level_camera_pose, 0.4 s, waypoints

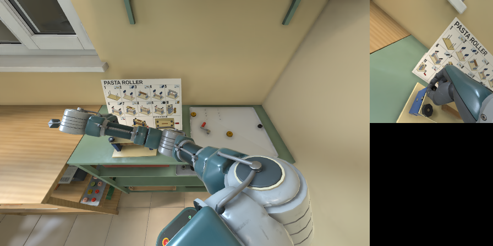R -364 496 360, 0 100 1, -5 -1 100, 0, tips 16 42 121, 18 54 123, 6 45 63, -10 42 57, -22 41 52. Base. Head -39 50. Camera 618, 0 77 64, 100 -1 0
R409624340500600501495499600000t500500500i500500500m500500500r500500500l500500500 B500500500 E500500

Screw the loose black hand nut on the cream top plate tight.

R411623340502600501497499600006t498491503i497511503m500499511r500499509l501498508
